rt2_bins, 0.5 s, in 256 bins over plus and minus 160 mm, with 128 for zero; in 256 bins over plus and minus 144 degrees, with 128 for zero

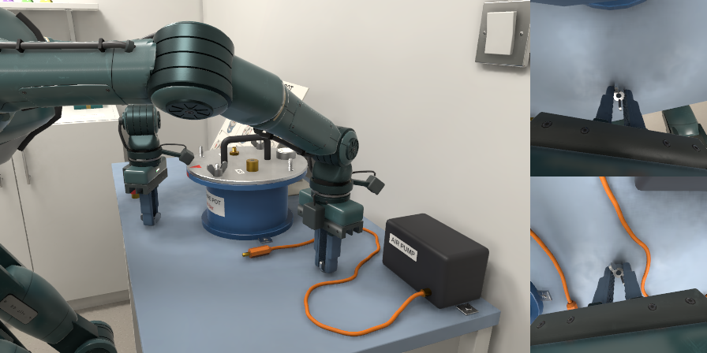R 567 -248 16, -1 1 -100, 24 -97 -1, 16. L 306 49 17, 0 0 -100, -49 -87 0, 16. Base. Camera 231 -846 402, 33 89 -32, 94 -35 0

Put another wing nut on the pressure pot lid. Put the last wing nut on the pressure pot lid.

0 128 130 156 128 128 128 231 128 128 164 128 128 128 231 128 128 128
